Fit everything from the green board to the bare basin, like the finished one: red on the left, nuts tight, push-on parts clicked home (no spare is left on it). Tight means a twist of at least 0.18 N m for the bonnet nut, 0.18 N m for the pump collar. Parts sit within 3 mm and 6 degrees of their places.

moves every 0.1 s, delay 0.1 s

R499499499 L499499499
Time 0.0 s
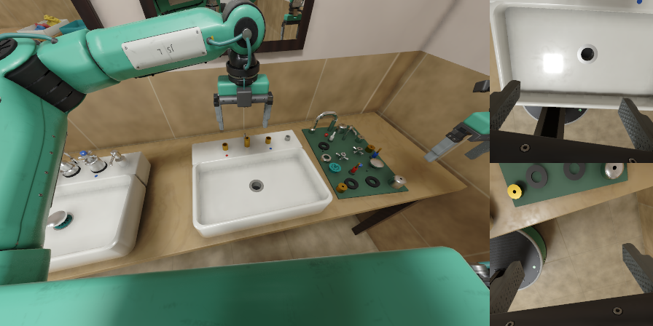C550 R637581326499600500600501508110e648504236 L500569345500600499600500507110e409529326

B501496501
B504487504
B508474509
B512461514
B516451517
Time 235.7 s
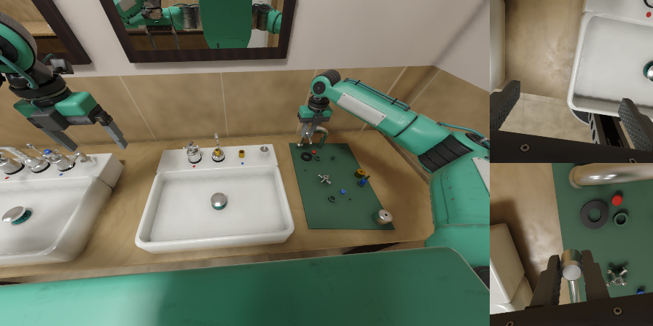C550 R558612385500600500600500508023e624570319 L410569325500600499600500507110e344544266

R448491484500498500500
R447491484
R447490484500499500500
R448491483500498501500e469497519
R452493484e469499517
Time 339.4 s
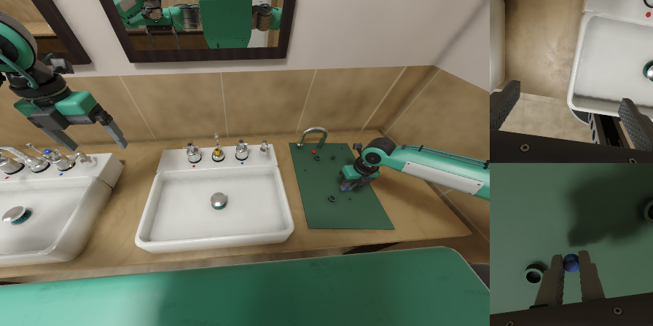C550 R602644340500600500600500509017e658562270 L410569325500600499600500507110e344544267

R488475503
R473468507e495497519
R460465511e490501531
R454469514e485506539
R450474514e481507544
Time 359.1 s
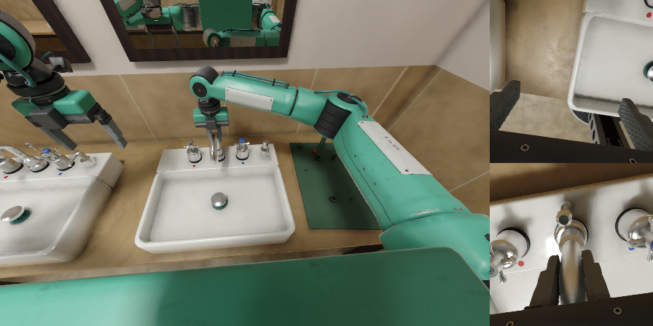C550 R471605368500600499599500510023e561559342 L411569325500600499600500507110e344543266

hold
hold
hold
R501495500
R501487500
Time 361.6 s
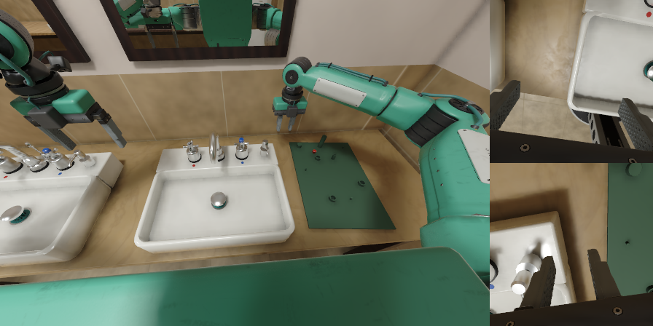C550 R543607387500600500600500510036e616557327 L410568325500600499600500507110e344543266

R550524511
R549524510
R549524510e517506486
R549524510
R549524510
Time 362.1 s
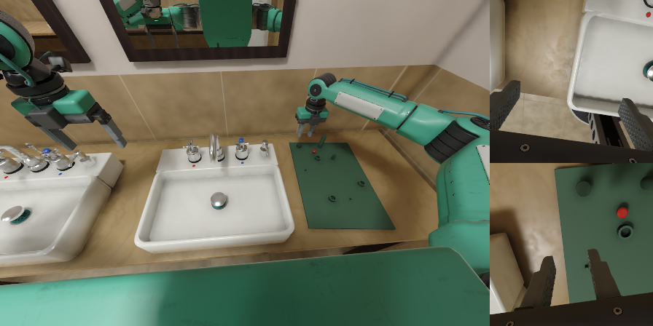C550 R569621393500600500600500510036e627562319 L410569325500600499600500507110e344544266

R547526509500501499500
R540529508
R527534506
R515533503
R505524500e497507501
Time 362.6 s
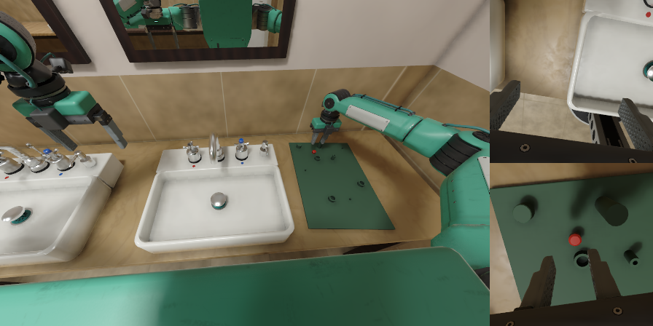C550 R586637397500600499600500509036e629569315 L410569325500600499600500507110e344544266

R501513499
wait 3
R500499499
hold
R498499499
hold
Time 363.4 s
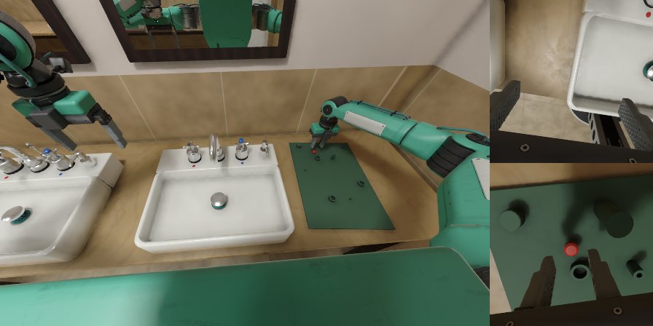C550 R586640397500600500600500509036e629569315 L410569325500600499600500507110e344544266

hold
hold
R501505499
R501510499
R501516499
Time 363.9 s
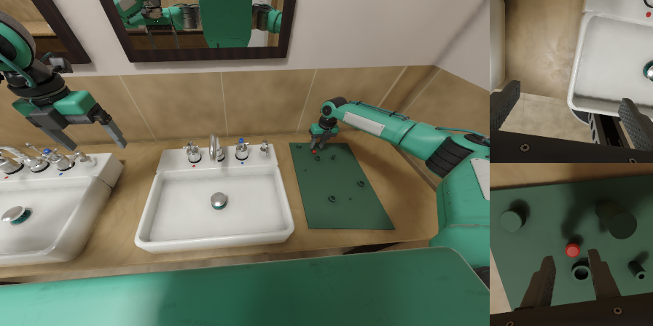C550 R586642397500600500600500509036e629570315 L410569325500600499600500507110e344544266

R501519499
R501516499
R500510499
R500504499
R500501499
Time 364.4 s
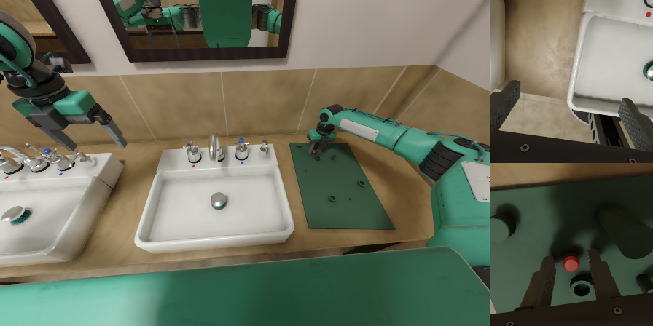C550 R586650397500600500600500509036e628573316 L410569325500600499600500507110e344544266

R500499499
R500499499501500500463
hold
hold
hold
R500498499
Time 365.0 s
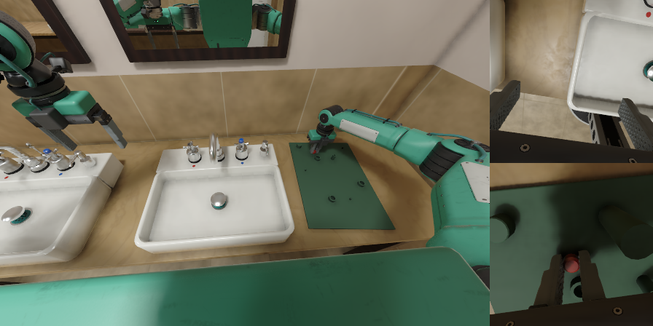C550 R586650397500600501600500509017e628573315 L410569325500600499600500507110e344544266

R500492499
R500486499
R500483499
R500486499
R500492499
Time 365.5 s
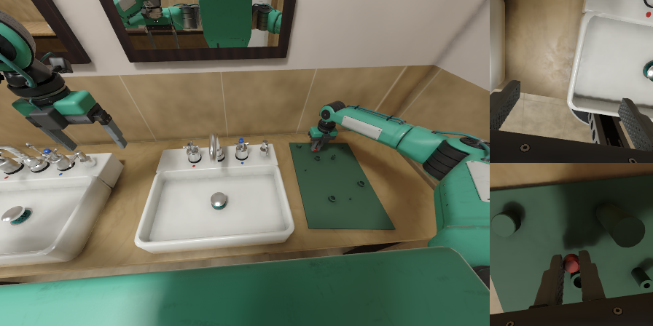C550 R586644397500600501600500509017e629571315 L410569325500600499600500507110e344544266

hold
R500499499
hold
R500497499
R496490498
R490482497
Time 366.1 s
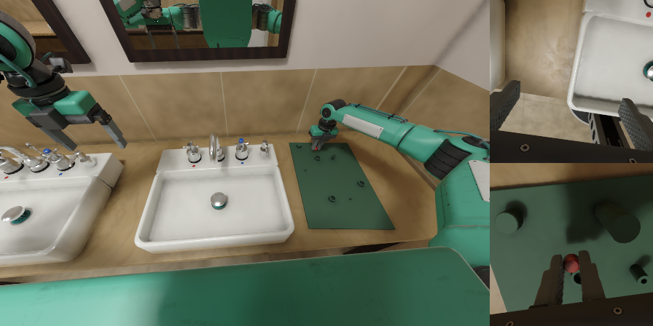C550 R586642397500600501600500509017e629570315 L410569325500600499600500507110e344544266

R476474494e495489507
R462468491e491487511
R453468490e488489512
R449470489499500501500e484491515
R449473488
